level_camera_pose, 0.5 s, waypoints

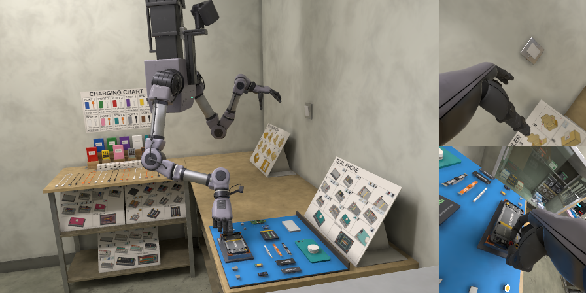R 1 627 1232, 0 100 0, 1 0 -100, 5, tips 15 32 109, 22 61 110, 5 43 73, -11 40 65, -27 38 59. L 288 221 2047, 38 91 18, -92 35 18, 96, tips 15 12 123, 26 -105 124, 5 -106 125, -16 -106 122, -40 -102 103. Base. Camera 665, -1 22 98, 100 5 0
R500657558500600500501500400005t500500500i500500500m500500500r500500500l500500500 L572555762538591518408535518096t500500500i500500500m500500500r500500500l500500500 B500500500

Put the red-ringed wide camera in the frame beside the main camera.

R498654558500600500501500400000t500505500i500492500m500500501r500500501
